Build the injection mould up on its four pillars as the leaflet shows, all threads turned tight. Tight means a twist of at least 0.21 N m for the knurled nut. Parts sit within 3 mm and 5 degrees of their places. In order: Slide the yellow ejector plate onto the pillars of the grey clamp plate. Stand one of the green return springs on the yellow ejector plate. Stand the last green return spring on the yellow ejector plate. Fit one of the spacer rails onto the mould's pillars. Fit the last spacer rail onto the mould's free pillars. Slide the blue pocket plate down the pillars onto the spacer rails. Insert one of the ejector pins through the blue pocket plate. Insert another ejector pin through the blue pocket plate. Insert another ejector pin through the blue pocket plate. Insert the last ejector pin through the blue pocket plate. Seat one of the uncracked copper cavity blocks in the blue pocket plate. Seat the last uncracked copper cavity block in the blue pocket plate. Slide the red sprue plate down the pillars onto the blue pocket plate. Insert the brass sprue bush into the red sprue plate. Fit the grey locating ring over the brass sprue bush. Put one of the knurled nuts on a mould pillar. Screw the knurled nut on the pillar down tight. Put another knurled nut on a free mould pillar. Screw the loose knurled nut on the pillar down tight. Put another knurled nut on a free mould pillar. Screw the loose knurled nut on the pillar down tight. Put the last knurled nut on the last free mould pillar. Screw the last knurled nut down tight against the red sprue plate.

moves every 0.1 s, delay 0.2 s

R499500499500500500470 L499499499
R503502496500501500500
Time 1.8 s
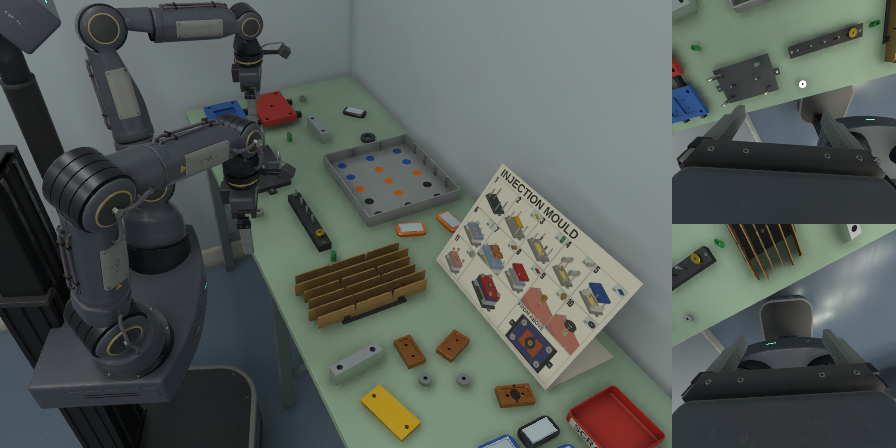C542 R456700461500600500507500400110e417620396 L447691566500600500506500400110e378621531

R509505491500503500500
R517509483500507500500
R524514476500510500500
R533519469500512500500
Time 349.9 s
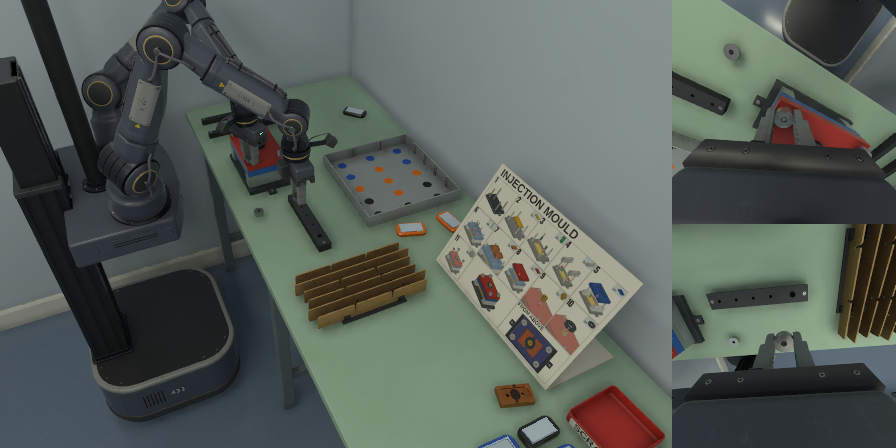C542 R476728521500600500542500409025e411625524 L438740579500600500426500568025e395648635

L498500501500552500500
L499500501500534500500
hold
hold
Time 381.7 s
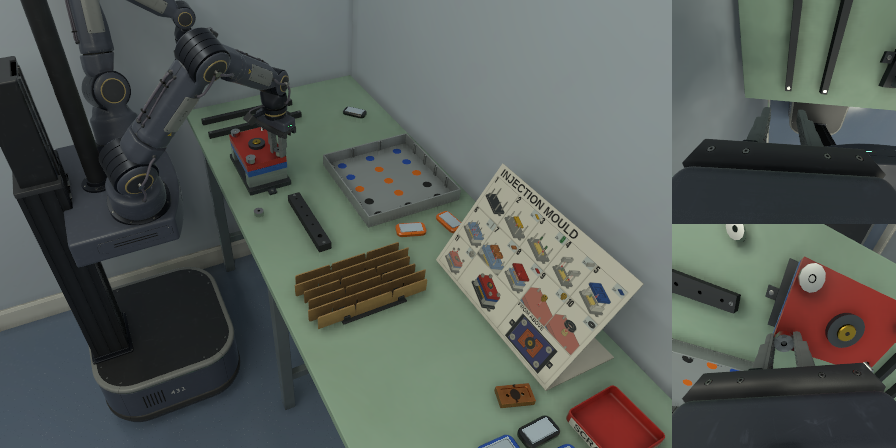C542 R457740587500600500423500563025e428636530 L382729669500600500542500409037e326623642

R500499499500523500500
R500500499500545500500
R500500499500556500500
R500500499500558500500
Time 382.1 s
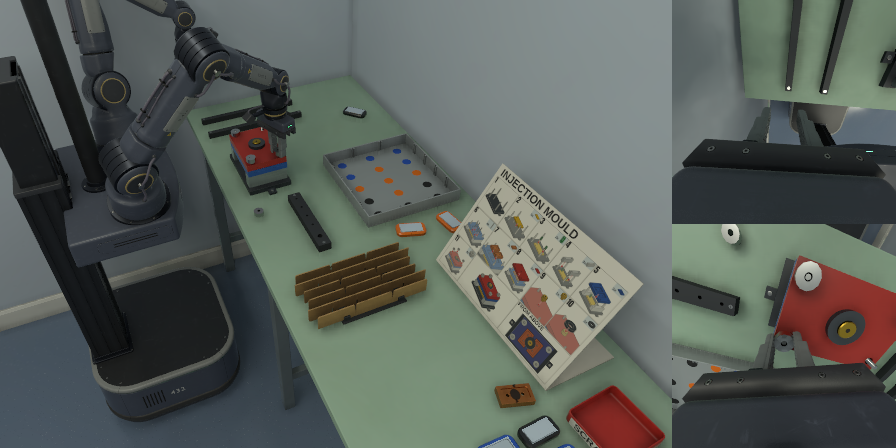C542 R457740587500600500432500573025e428636530 L382729669500600500542500409037e326623642

R500500499500559500500e487494514
R500500499500558500500
R500500499500558500500
R500500498500559500500
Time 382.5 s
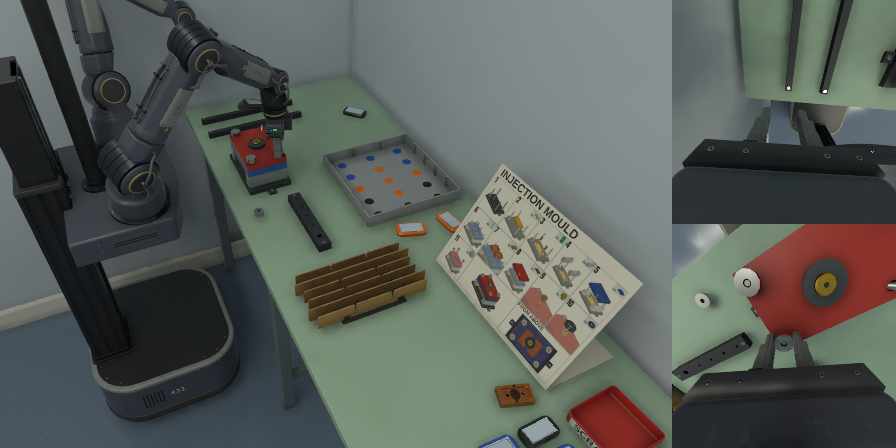C542 R457740588500600500508500600025e423633535 L382729669500600500542500409037e326623642

R500500498500560500500
R500500498500558500500e486497516
R500500498500558500500
R500500498500559500500
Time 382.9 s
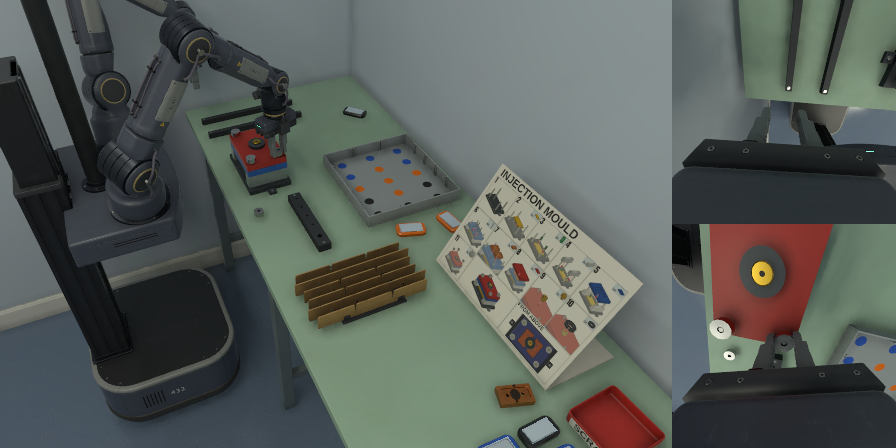C542 R457740588500600500580500561025e418631541 L382729669500600500542500409037e326623642

R500500498500558500500
R499500498500559500500
R499500498500558500500e485500519
R499500498500558501500
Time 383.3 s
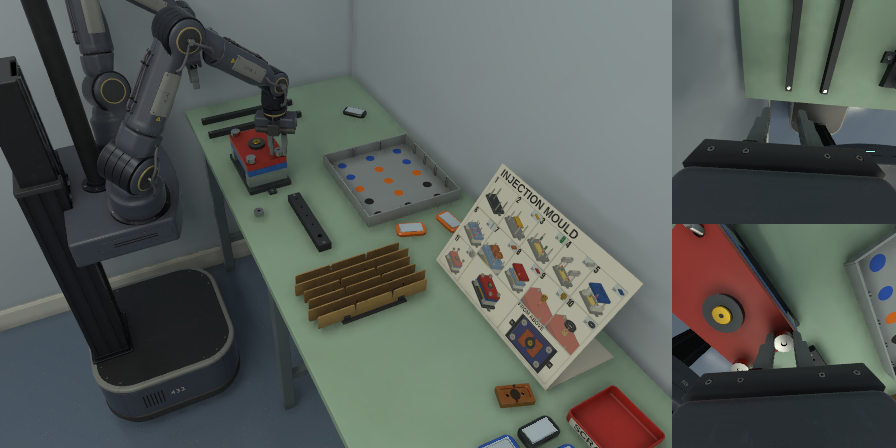C542 R457740588500600500598500480025e412631547 L382729669500600500542500409037e326623642

R499500498500559501500
R499500498500557500500
R499500498500558500500e484505521
R499500498500558500500
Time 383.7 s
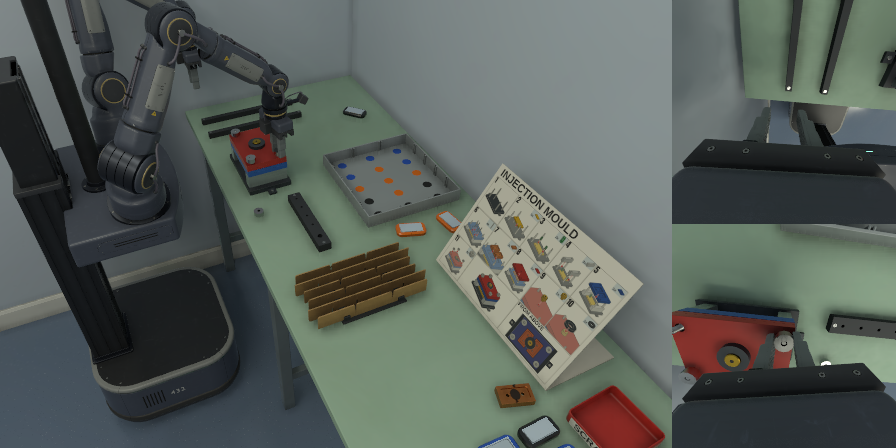C542 R457740588500600500550500413025e406631555 L382729669500600500542500409037e326623642

R499500498500559500500
R499500498500559500500e484509523
R499500499500558500500
R499500499501558500500
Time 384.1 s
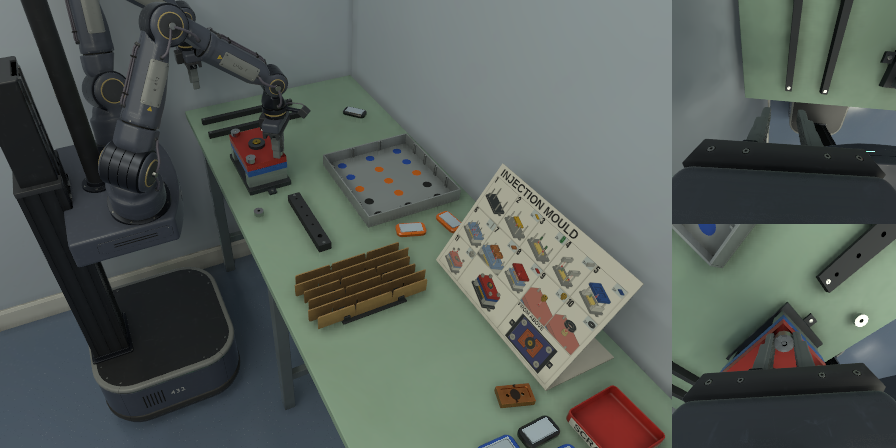C542 R457740588500600500469500405025e400633563 L382729669500600500542500409037e326623642

R499500499501558500500
R499500499500555500500
R499500499500535500500e491510515
R499500499500514500500
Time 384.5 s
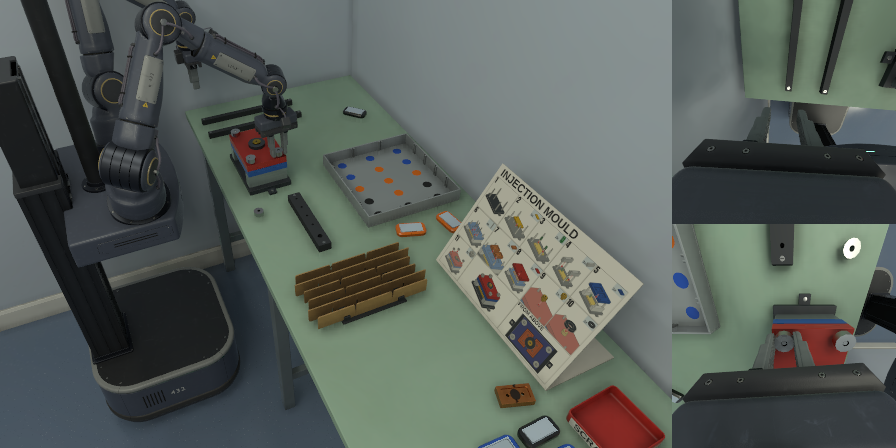C542 R457740587500600500408500460025e394637572 L382729669500600500542500409037e326623642

hold
hold
R500500499500499500512
hold
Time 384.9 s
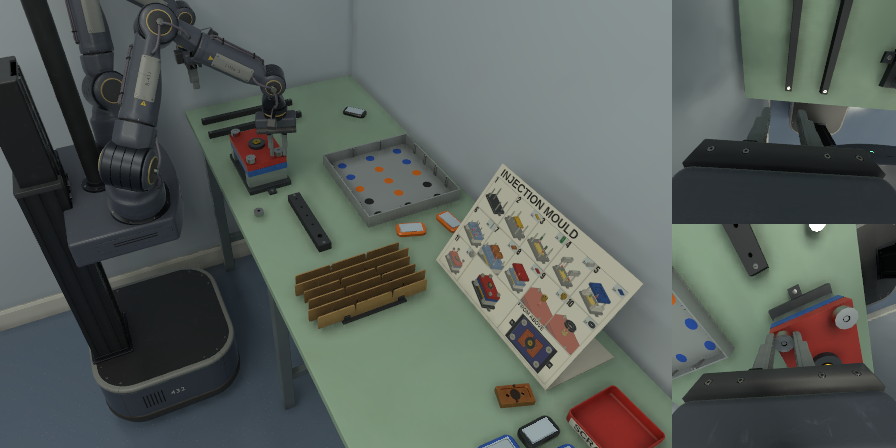C542 R457740587500600500400500491025e391640576 L382729669500600500542500409037e326623642

hold
hold
hold
hold
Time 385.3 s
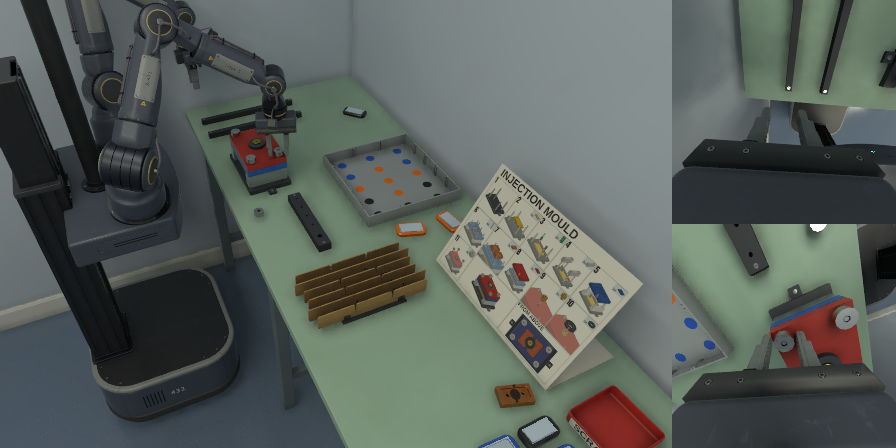C542 R457740588500600500401500490037e392640576 L382729669500600500542500409037e326623642

R499499499500496500500
R499499499500477500500
R499499499500455500500
R500499498500444500500
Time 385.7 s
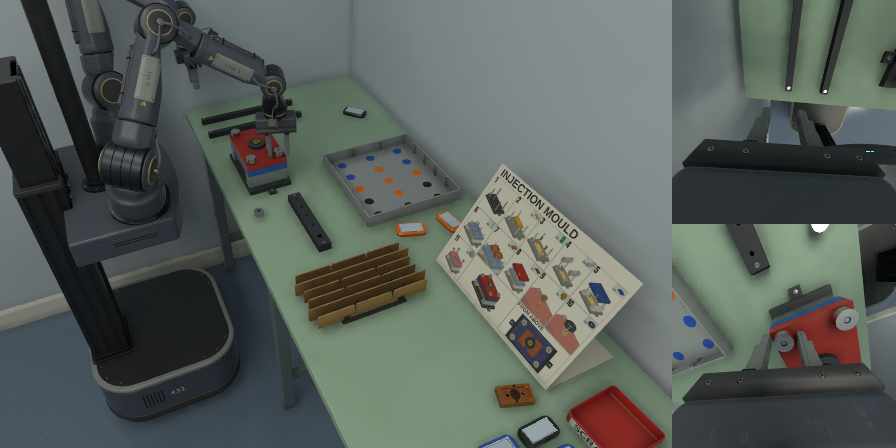C542 R457740588500600500401500484037e392640576 L382729669500600500542500409037e326623642

R500499498501441500500e515489479
R500500499501441500500
R499500499500440500500
R499499499500440499500
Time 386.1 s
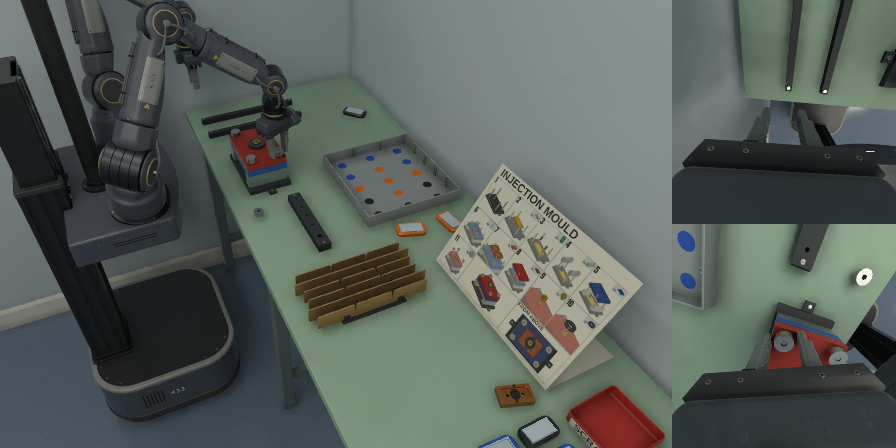C542 R457740587500600501442500418037e397635568 L382729669500600500542500409037e326623642

R499499499500441500500
R500499499500440500500
R500499499500442500500
R499499499500441500500e513498484
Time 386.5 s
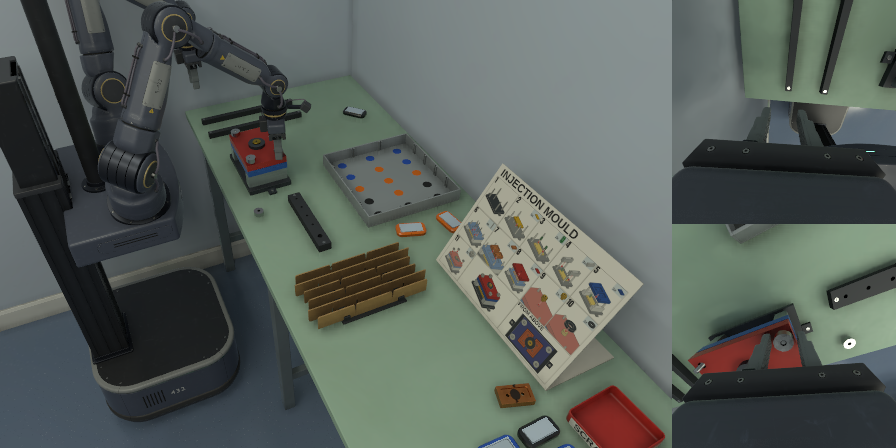C542 R457740588500600500525500403037e404632558 L382729669500600500542500409037e326623642

R499499499500441500500
R499500499500441500500
R500499499500441500500
R500500499500441500500
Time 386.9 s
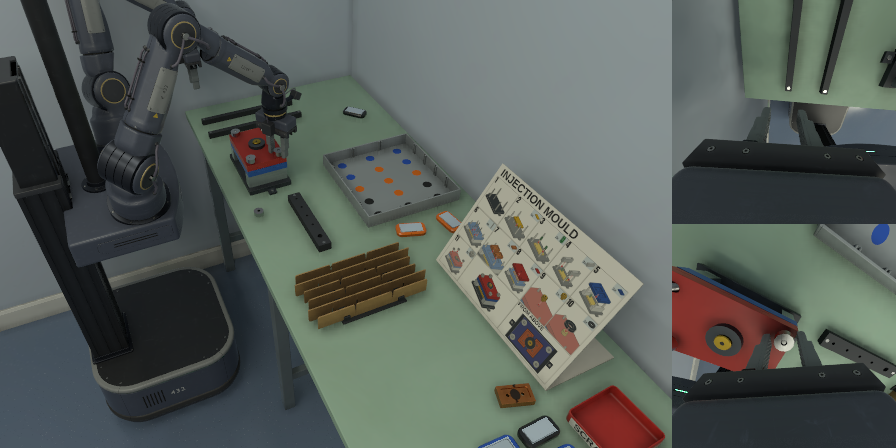C542 R457740588500600500589500455037e410631551 L382729669500600500542500409037e326623642

R500499499501440500500
R499499499501440500500e512502486
R499499499500440499500
R499500499500441499500
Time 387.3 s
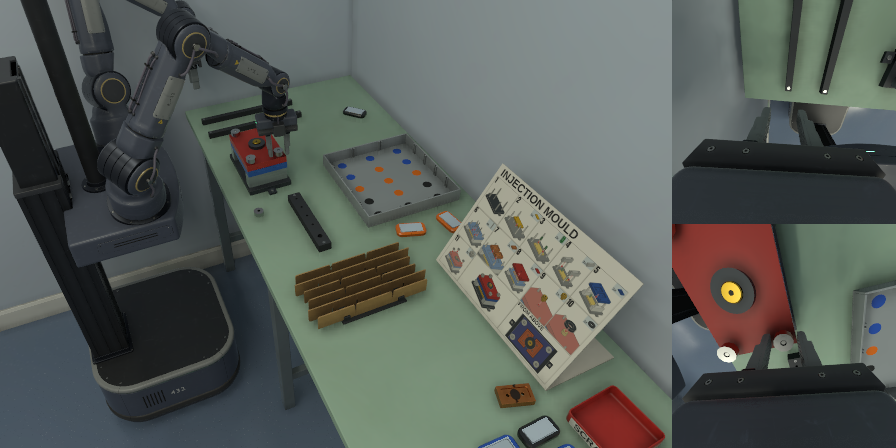C542 R457740587500600500593500538037e416631543 L383729669500600500542500409037e326623642

R499500499500442500500
R499500499500442500500
R500499499500445500463
R499499499500464500500
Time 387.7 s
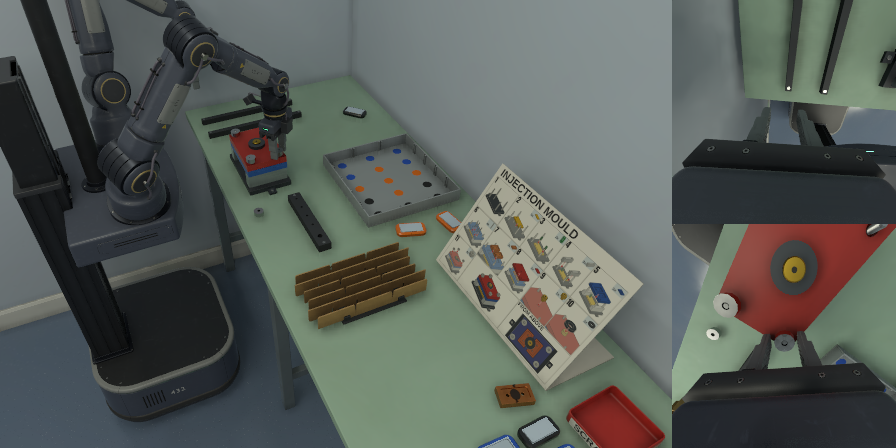C542 R457740587500600500532500595037e421632538 L383729669500600500542500409037e326623642

R500499499501486500500
hold
R499500500500500500500
hold
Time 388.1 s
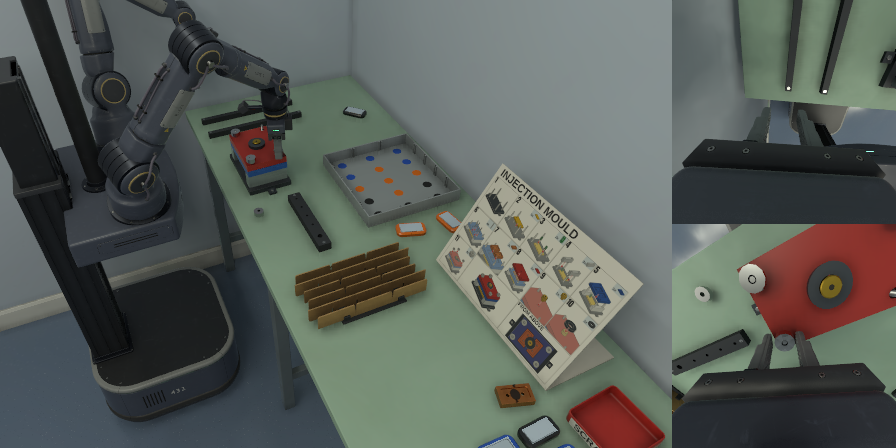C542 R457740587500600501490499600026e424634534 L382729669500600500542500409037e326623642

R499500499500504500500
R499500499500523500500
R499500498500545500500
R499500499500555500500e487495515
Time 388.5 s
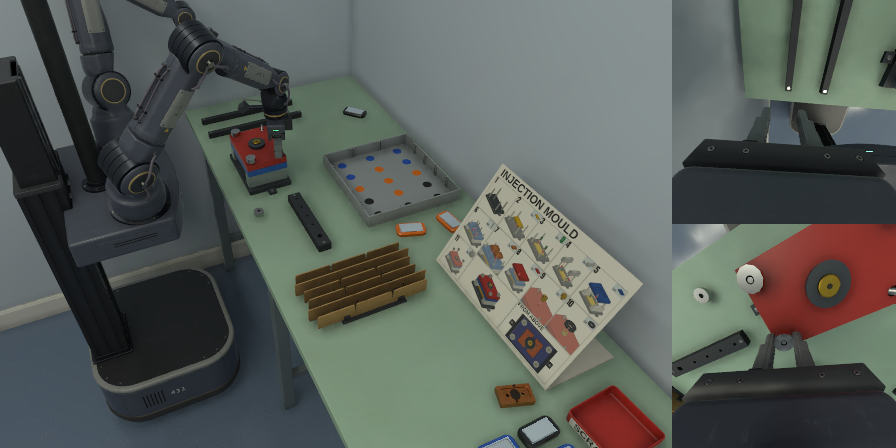C542 R457740588500600501496499600025e424634534 L383729669500600500542500409037e326623642

R499500499500558501500
R499500499500558501500
R499500499500558501500
R499500499500558501500
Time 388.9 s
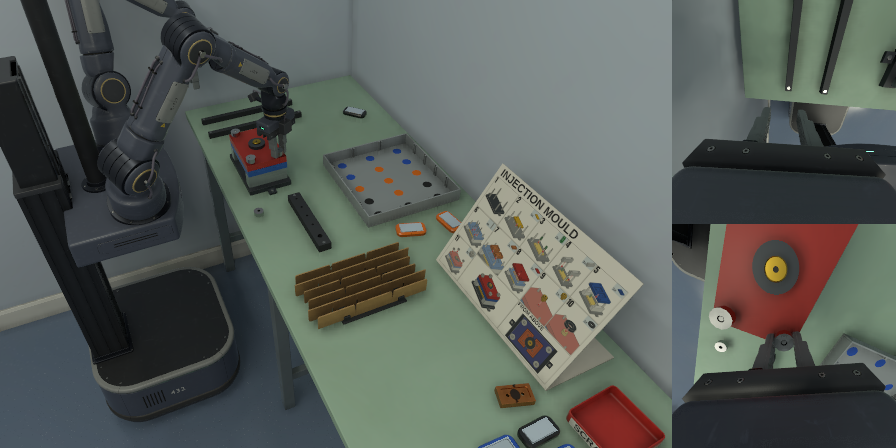C542 R457740588500600501568499574025e420632539 L382729669500600500542500409037e326623642

R499500499500558501500e486498518
R499500499500558501500
R499500499500559501500
R500500499500559501500
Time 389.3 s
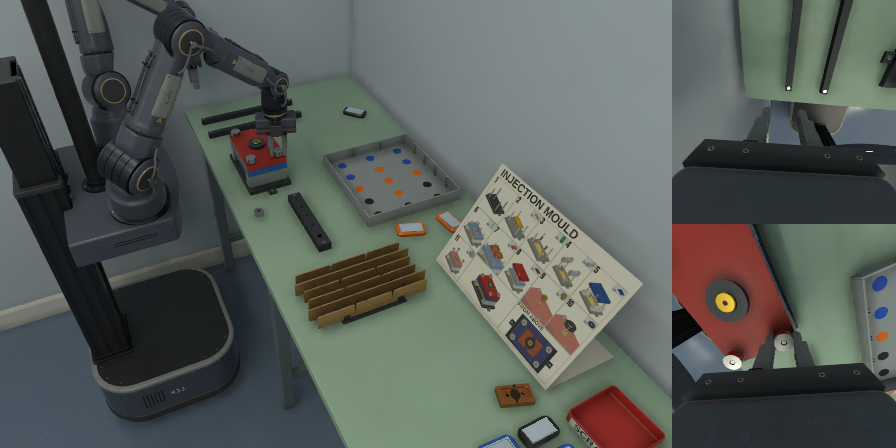C542 R457740588500600501600500500025e414631545 L382729669500600500542500409037e326623642

R500500499500558501500
R500500499500557501500
R500500499500558500500e484504521
R500500499500558500500
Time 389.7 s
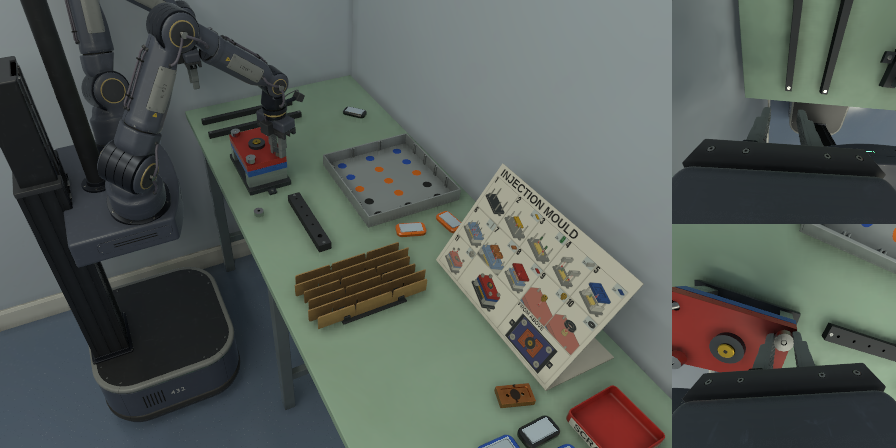C542 R457740588500600500566500425025e409631552 L382729669500600500542500409037e326623642

R500500499500555500500
R500500499500536500500
R500500499500514500500
hold
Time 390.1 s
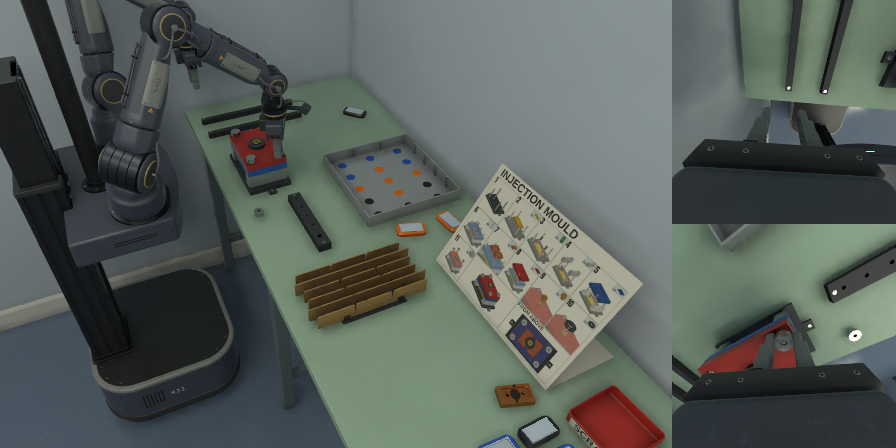C542 R457740588500600500495500400025e402632560 L382729669500600500542500409037e326623642

hold
R500500498500515500500
R500500498500527500500
R500500498500522500500
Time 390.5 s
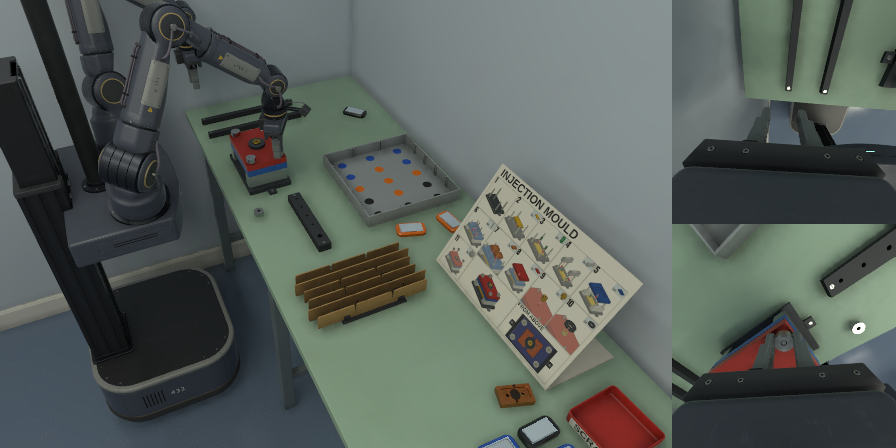C542 R457740588500600500488500401025e402632561 L382729669500600500542500409037e326623642

R500500499500510500500
hold
hold
R500500499500512500500
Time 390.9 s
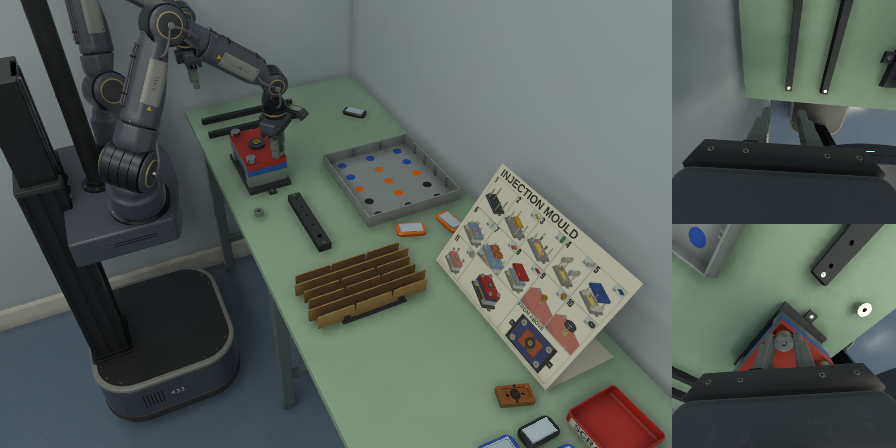C542 R457740588500600500466500406025e400633563 L382729669500600500542500409037e326623642

R500500499500521500500e493504510
R499500499501517500500
hold
hold
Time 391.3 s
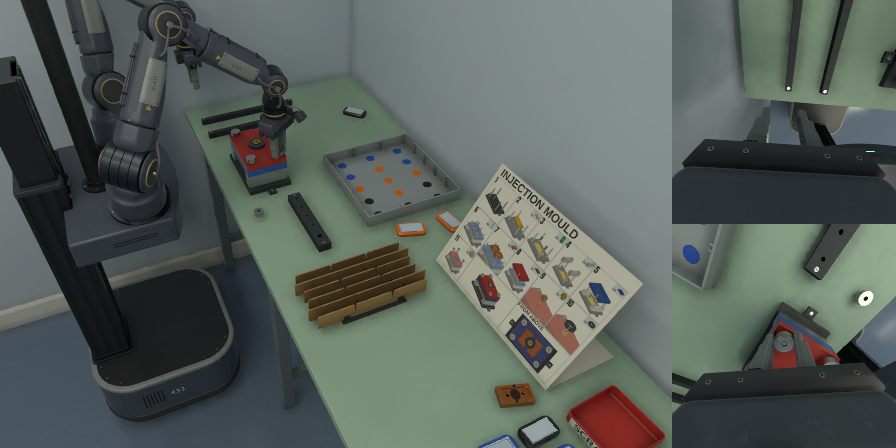C542 R457740588500600500450500413027e399634565 L383729669500600500542500409037e326623642

R499500499500501500510
hold
hold
hold
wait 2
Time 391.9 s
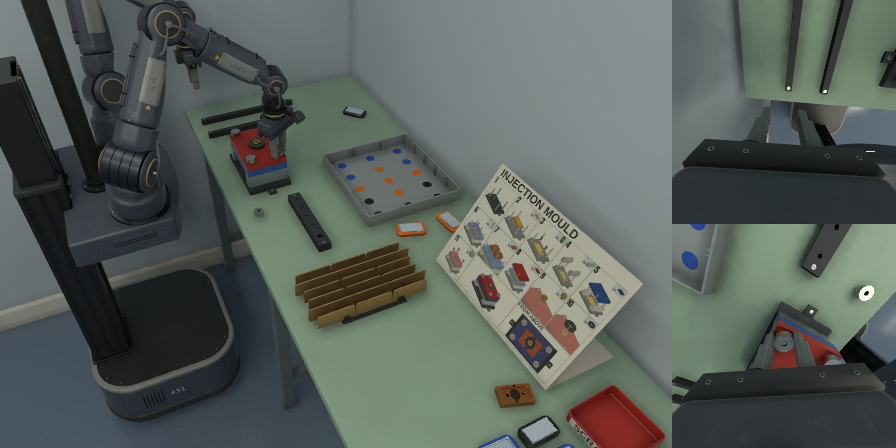C542 R457740588500600500448500415027e398634566 L382729669500600500542500409037e326623642

R500497498
R500490498
R499481497500499500511
R496476490500494500500
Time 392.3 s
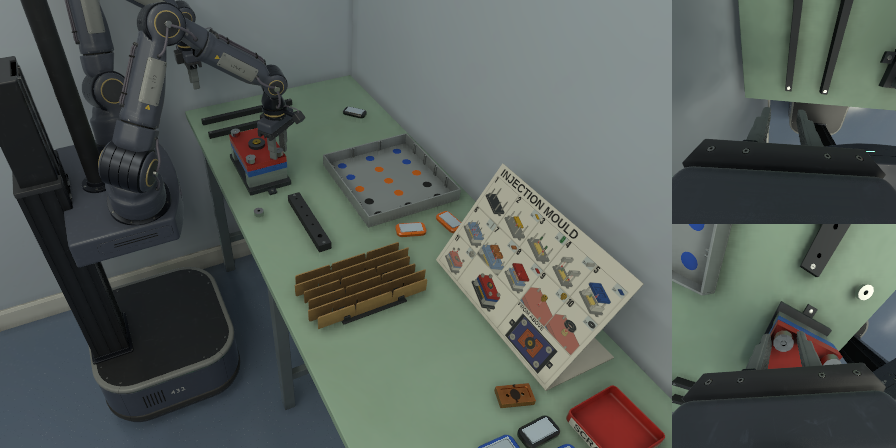C542 R457740587500600500447500415036e398634566 L382729669500600500542500409037e326623642

R494476480500487500500
R490484467500478500500
R487493456500470500500
R484499447500464500500
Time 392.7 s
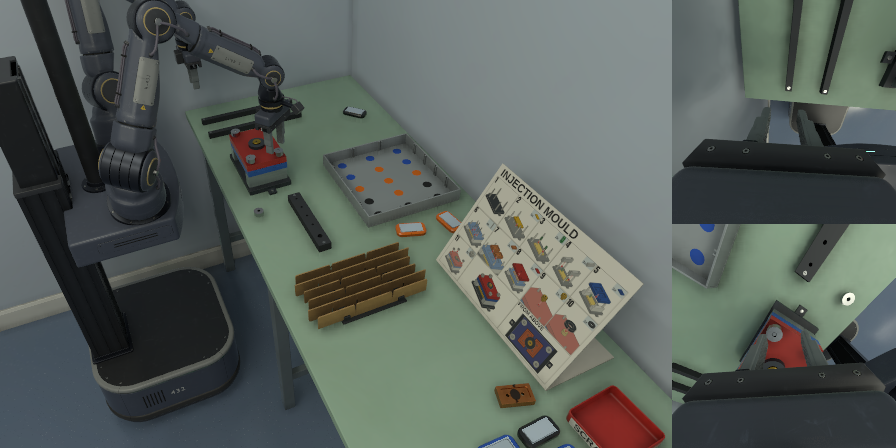C542 R455730582500600500459500409047e395629559 L382729669500600500542500409037e326623642

R483501443500460500500e498483447
R483503445500462500500
R485506452499466500500
R490517465499476500500
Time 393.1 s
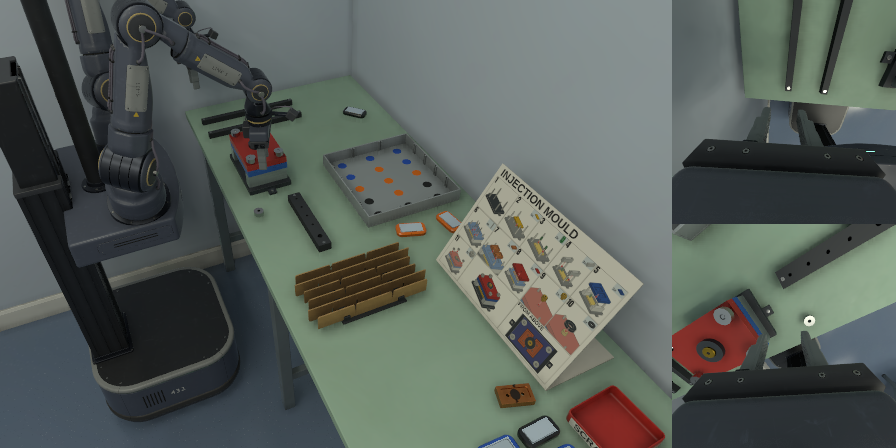C542 R449730561500600501510501401047e394621539 L382729669500600500542500409037e326623642

R494527478499485500500
R496531488499492500500
R498527495
R499520499
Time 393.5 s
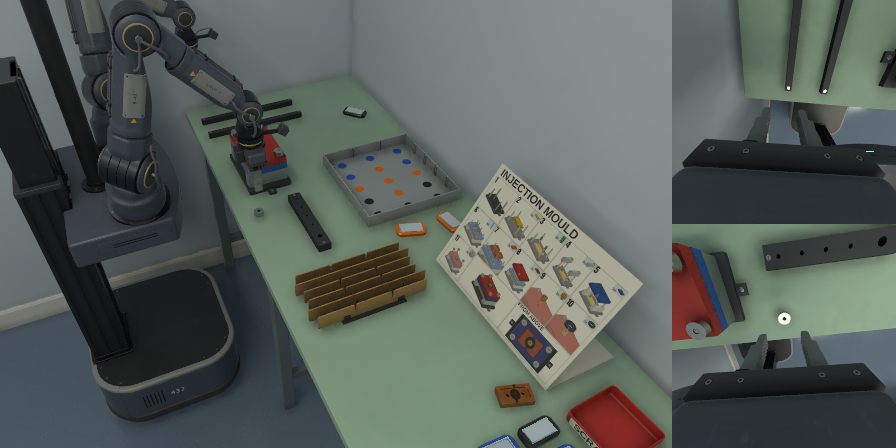C542 R445739548500600500541500409047e397620528 L383729669500600500542500409037e326623642

R499515499
R499509500
R499505499
hold
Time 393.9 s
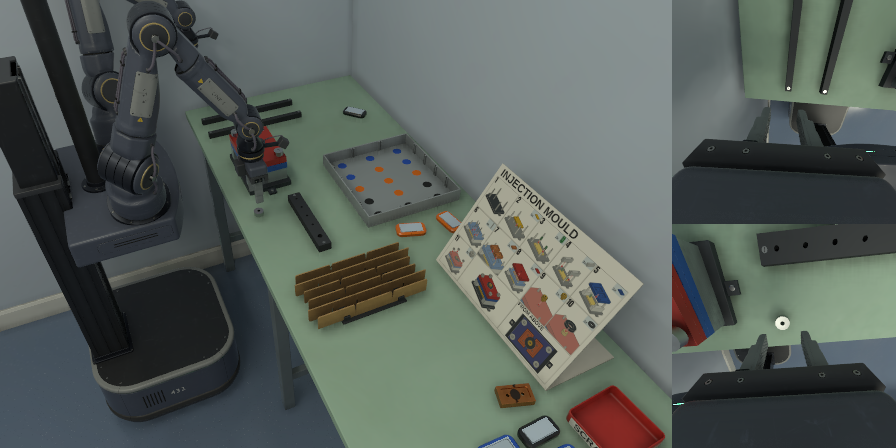C542 R445747547500600500542500409047e403623533 L383729669500600500542500409037e326623642

R500500499
R500500500
hold
hold
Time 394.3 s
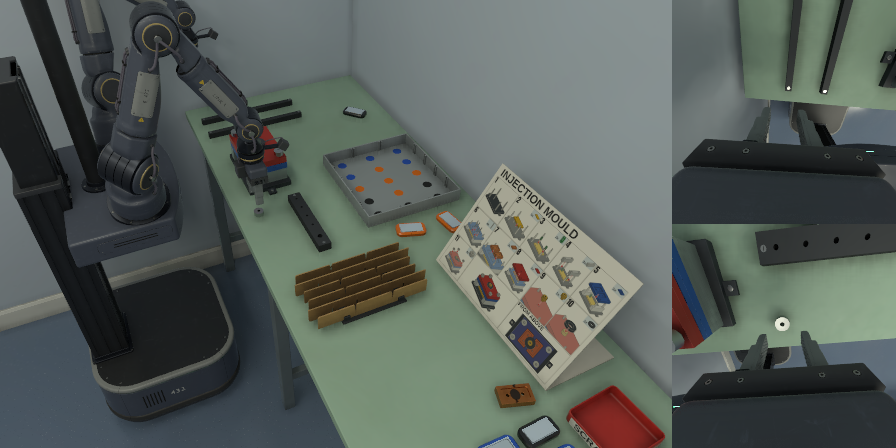C542 R445748547500600500542500409047e404623534 L382729669500600500542500409037e326623642

hold
R500505500
R500513501
R500520501
R500523501
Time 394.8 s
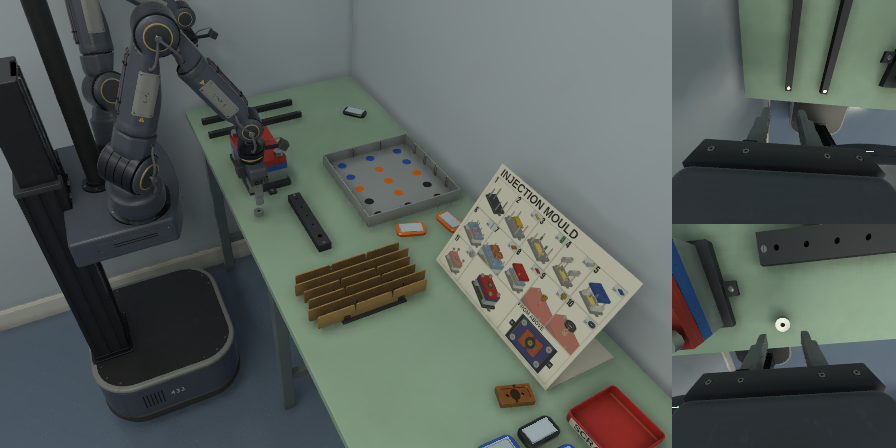C542 R445749548500600500542500409047e405624534 L382729669500600500542500409037e326623642

R500522501501500499500
R499521500
R499518499
R499514499
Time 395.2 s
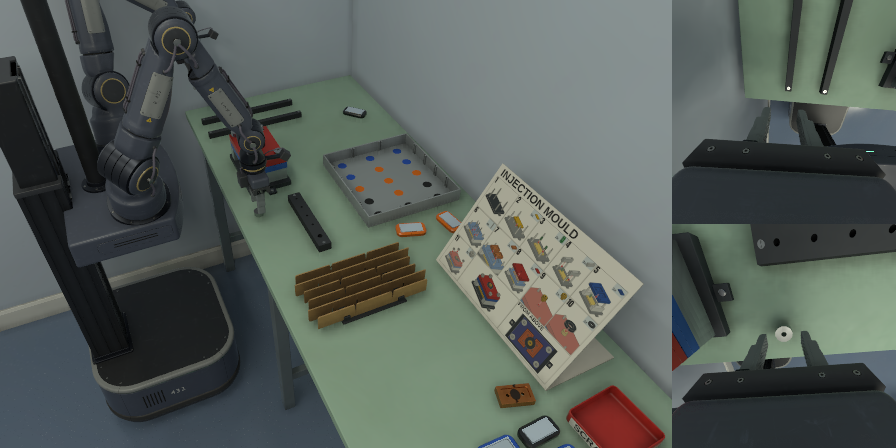C542 R445758548500600500542500409047e413628539 L383729669500600500542500409037e326623642

R500508500
hold
hold
R499499499500500500460
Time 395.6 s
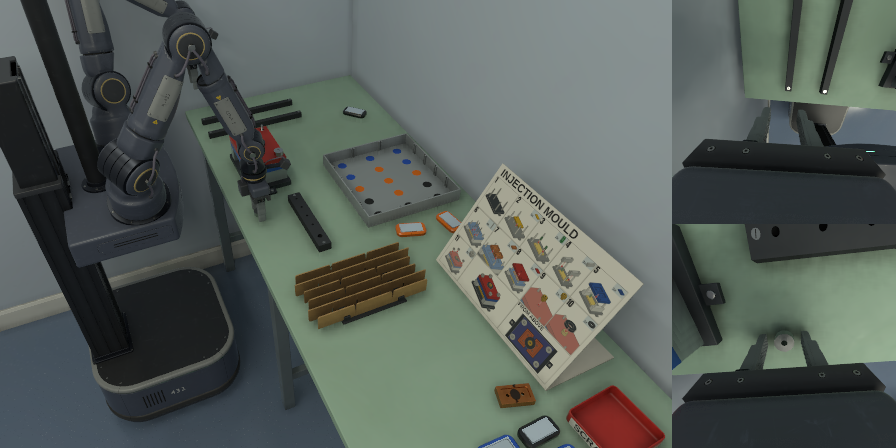C542 R445764548500600500542500409047e419632541 L383729669500600500542500409037e326623642

R499499499500500500460
R499499499500500500460
hold
R499500500500500500460
R499500500500500500469
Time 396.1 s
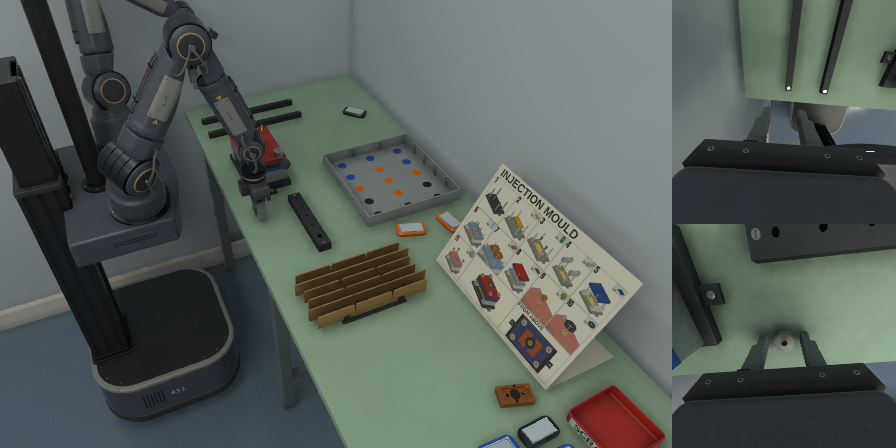C542 R445764548500600500542500409038e418632541 L382729669500600500542500409037e326623642

hold
R500500499
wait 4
R500491499
R500480499
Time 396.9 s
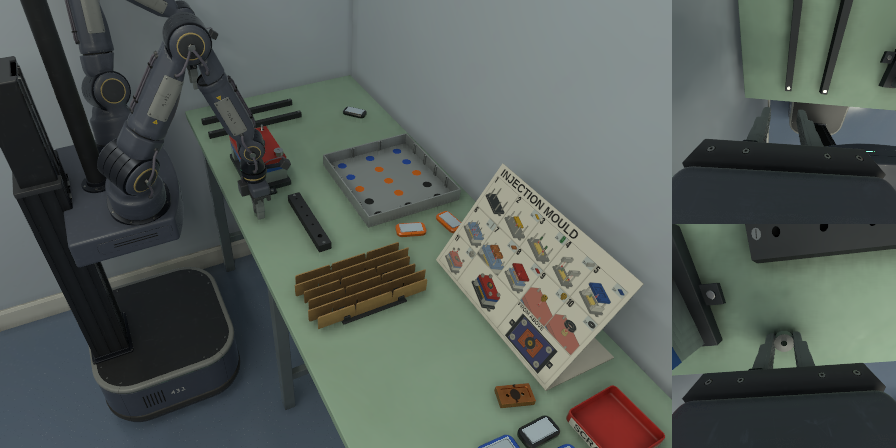C542 R445764548500600500542500409025e418632541 L382729669500600500542500409037e326623642

R499467500500499500500
R499459502500497500500
R499455508500489500500e465481482
R498458513500480500500
